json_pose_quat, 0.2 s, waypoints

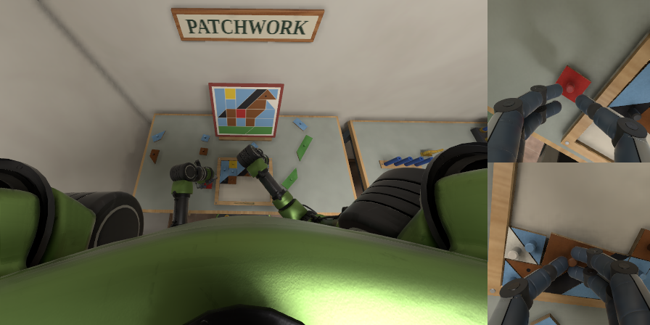R 356 -73 848, -4 11 -99, -31 94 12, 0, tips 0 -9 145, 12 11 147, -12 6 145. L 299 180 854, -5 11 -99, 39 -91 -12, 15, tips 0 17 145, 12 -16 147, -12 -16 147. Base. Head -2 69. Camera 87 -2 1674, 36 -1 -93, -4 -100 0
{"right": {"position": [0.356, -0.073, 0.848], "rotation": [0.012, 0.160, -0.985, -0.058], "gripper": 0.000, "thumb": [0.000, -0.009, 0.145], "index": [0.012, 0.011, 0.147], "middle": [-0.012, 0.006, 0.145]}, "left": {"position": [0.299, 0.180, 0.854], "rotation": [0.061, -0.978, -0.198, 0.011], "gripper": 0.015, "thumb": [0.000, 0.017, 0.145], "index": [0.012, -0.016, 0.147], "middle": [-0.012, -0.016, 0.147]}, "base": [0.000, 0.000, 0.000], "head": [-0.037, 1.199]}

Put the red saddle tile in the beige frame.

{"right": {"position": [0.357, -0.074, 0.846], "rotation": [0.014, 0.181, -0.982, -0.054], "thumb": [0.000, -0.006, 0.144], "index": [0.012, 0.006, 0.145]}, "left": {"position": [0.299, 0.180, 0.843], "middle": [-0.012, -0.015, 0.146]}}
